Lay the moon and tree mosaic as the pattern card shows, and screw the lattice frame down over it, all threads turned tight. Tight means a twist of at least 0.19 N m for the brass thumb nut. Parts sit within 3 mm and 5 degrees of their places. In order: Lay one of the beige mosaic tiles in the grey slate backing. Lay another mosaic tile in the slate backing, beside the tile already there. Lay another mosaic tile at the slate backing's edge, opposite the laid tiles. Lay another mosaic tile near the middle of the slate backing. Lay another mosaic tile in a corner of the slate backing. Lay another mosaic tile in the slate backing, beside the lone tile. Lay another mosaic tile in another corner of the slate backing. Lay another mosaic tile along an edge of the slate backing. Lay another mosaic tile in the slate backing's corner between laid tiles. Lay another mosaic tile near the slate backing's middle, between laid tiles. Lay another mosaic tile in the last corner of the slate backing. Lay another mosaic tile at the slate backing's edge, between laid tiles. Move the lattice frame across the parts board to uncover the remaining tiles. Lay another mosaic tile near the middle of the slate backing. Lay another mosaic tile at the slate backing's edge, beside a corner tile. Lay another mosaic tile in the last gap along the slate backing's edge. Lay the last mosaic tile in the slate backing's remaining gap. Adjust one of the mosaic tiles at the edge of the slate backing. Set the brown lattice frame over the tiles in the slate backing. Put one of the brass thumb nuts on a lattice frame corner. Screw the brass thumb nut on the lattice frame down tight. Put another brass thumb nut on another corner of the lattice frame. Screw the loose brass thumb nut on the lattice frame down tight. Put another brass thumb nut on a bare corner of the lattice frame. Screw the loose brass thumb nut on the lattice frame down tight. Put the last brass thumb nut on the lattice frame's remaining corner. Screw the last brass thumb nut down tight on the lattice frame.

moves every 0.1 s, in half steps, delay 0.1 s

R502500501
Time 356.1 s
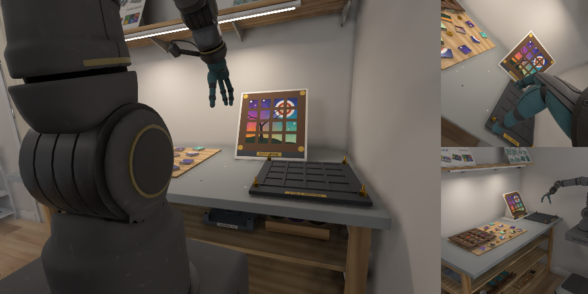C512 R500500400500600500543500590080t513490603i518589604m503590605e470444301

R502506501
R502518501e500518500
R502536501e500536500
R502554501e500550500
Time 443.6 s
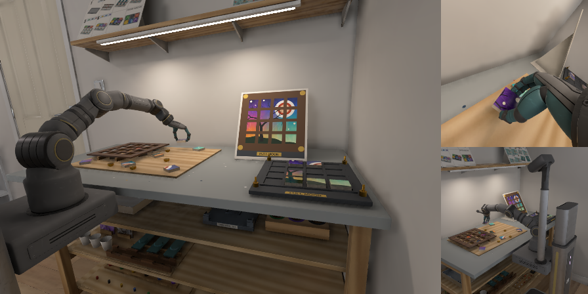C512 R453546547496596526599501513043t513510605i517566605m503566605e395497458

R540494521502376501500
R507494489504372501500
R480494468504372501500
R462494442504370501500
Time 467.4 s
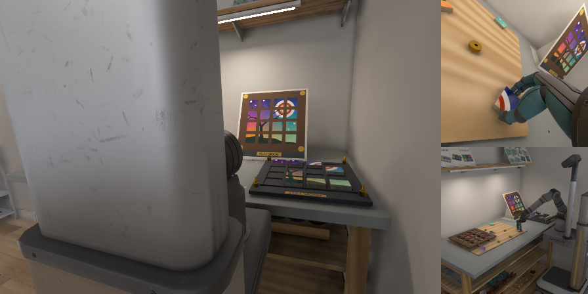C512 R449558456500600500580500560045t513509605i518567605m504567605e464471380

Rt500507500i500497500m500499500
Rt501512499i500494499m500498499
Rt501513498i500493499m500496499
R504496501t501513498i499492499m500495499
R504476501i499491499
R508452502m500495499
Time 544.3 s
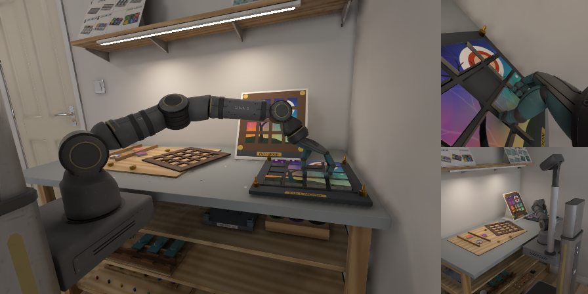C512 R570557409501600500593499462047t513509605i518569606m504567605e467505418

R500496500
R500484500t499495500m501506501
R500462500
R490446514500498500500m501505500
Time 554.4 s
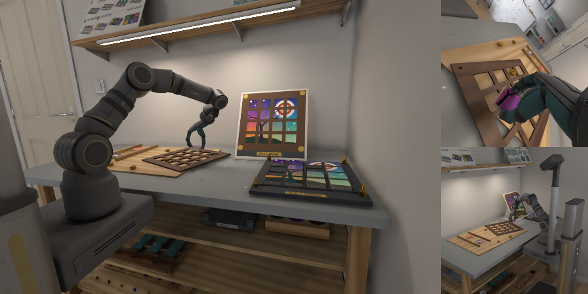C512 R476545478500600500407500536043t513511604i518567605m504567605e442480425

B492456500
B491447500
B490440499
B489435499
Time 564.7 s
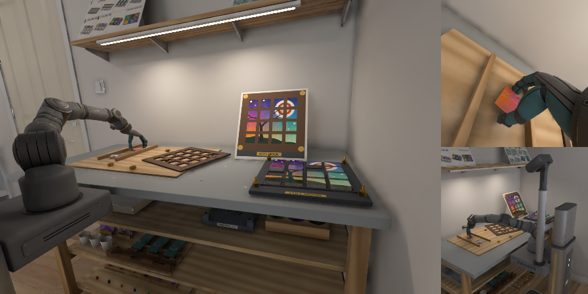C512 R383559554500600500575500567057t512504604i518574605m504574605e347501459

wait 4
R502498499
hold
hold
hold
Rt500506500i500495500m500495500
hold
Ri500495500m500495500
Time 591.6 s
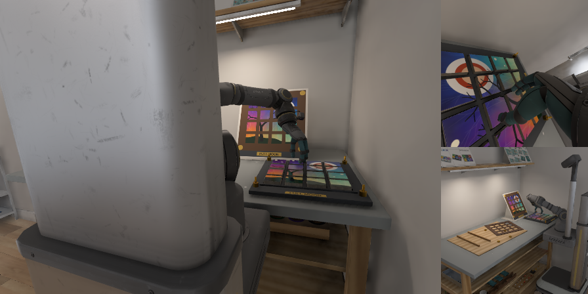C512 R559548427500600501533501406051t513507604i518570605m504571605e481492411

R440502531498372499500
R448504532498384499500
R457512528500404500500
R470514521500436500500
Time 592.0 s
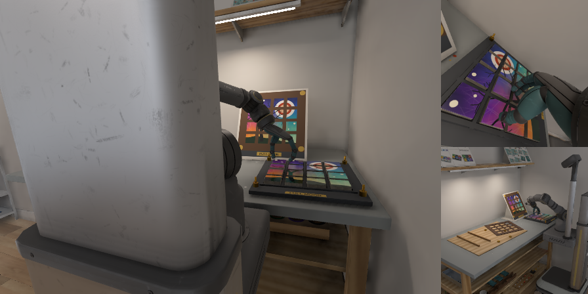C512 R549549433500600500587500451049t513508604i518570605m504570605e465481397

R485510510500466500500
hold
hold
hold
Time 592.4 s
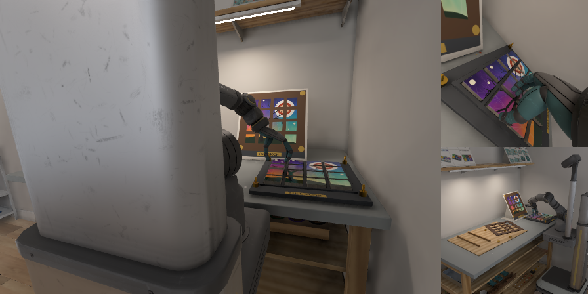C512 R547550434500600500593500464049t513508604i518570605m504570605e464479394

hold
hold
R502500501
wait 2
R501510502t500498500i500502500m500502500
R499520504
R499524504
R499524502
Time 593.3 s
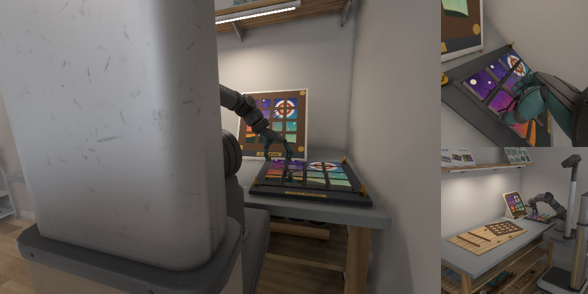C512 R547553434500600500593500464052t513507604i518572605m504572605e464480395

R502520501
R502518499
hold
hold
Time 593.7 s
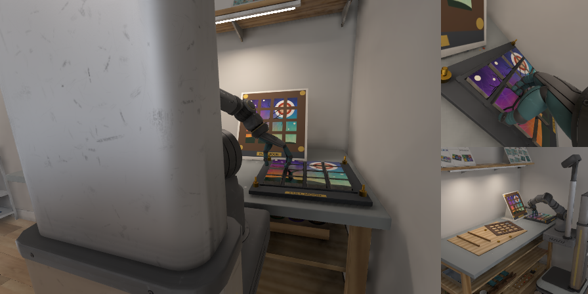C512 R547556435500600500593500464053t513507604i518572605m504572605e464481396

R500502500
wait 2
R502500501
hold
Rt500506500i500495500m500495500
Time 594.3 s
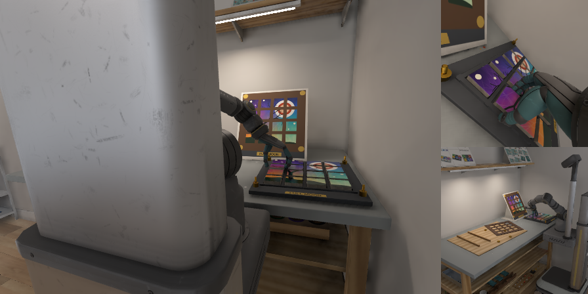C512 R547557435500600500593500464053t513507604i518572605m504572605e464482396

hold
Rt500506500i500495500m500501500
Rt500505500i500501500m500502500
Rt500502500i500498500m500498500
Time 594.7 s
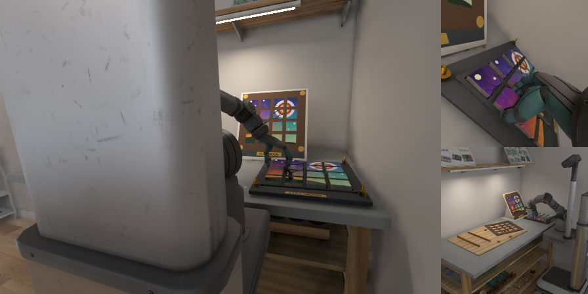C512 R547557435500600500593500464046t513512604i518571605m503571605e464482396

Rt501506500i500494500m500496500
Rt501511499i500490499m500494499
hold
Rt501512498i500490499m500495499
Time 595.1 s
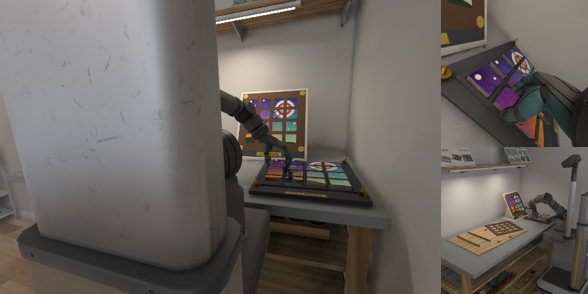C512 R547557434500600500593500464044t513513604i518569605m503569605e464482396

hold
hold
R503498503
R505500503504500499500
R504502501514500495500
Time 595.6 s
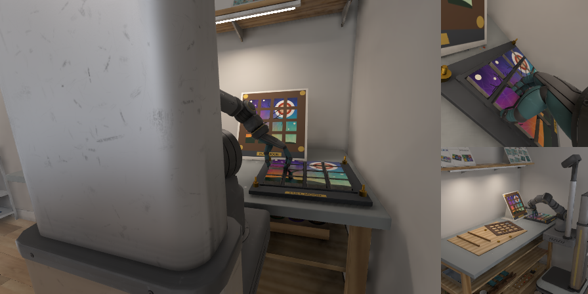C512 R547557435500600501593500464043t513512604i518568605m503569605e464482396

R501504496518500494500
hold
hold
hold
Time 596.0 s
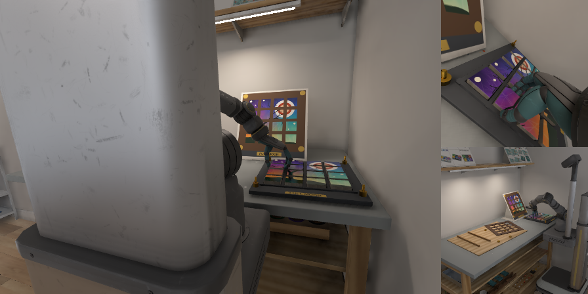C512 R547557435503600509593500464043t513512604i518568605m504568605e462481394

R502500501500500500500t500509499i499494500m500497500
Rt500503500i500498500m500499500
Rt500499500i500501500m500501500
Rt500499500
Rt500498500i500502500m500503500
hold
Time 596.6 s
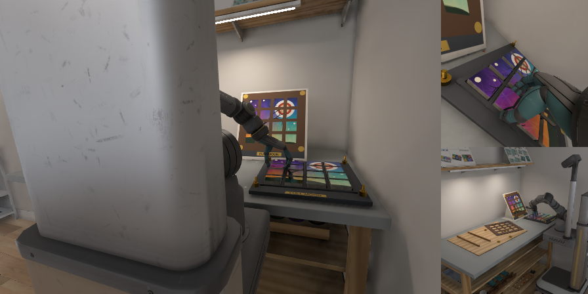C512 R547557435503600508593500464048t513510604i518571605m504569605e462481394

hold
Ri500499500
Ri500499500m500503500
R502498499
R502492499
R502474499m500504501
R498452506500496500500
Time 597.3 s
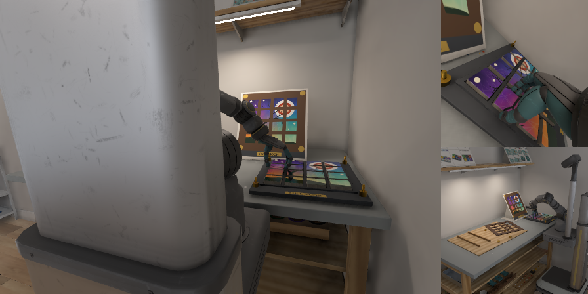C512 R547555435503600508593500464049t513509604i518570605m504572605e462480393

R490440530500484500500t500499500m500499500
R476442560498466499500m500497500
R457460598498444501500
R438480624496428501500
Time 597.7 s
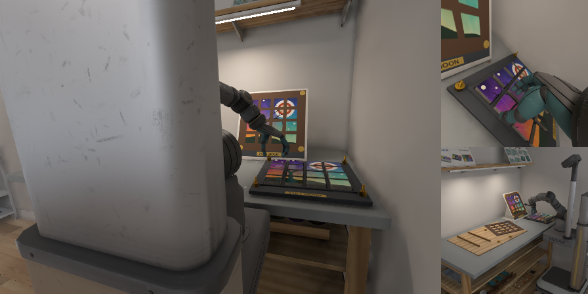C512 R542545446501600508599500487049t513509604i518570605m504571605e463477389

R420494636496420501500
R408500635498418499500
R395500627498418499500
R387500621498418499500
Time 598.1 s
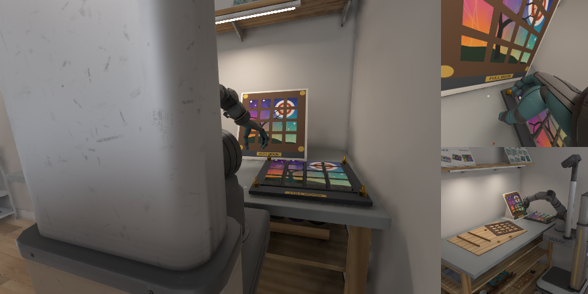C512 R528545467499600505596500529049t513509604i518570605m504570605e466475390

R377500610498420499500
R369500602500420500500
R362500589500422500500
R356498581500422500500
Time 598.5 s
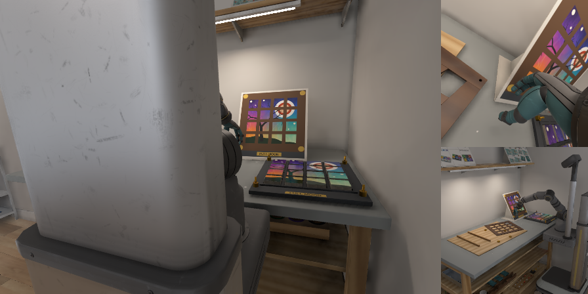C512 R506545486498600502571500571049t513509604i518570605m504570605e469475392

R351500570499422498500
R347502562499422498500
R342516549499424498500
R345530539500426500500
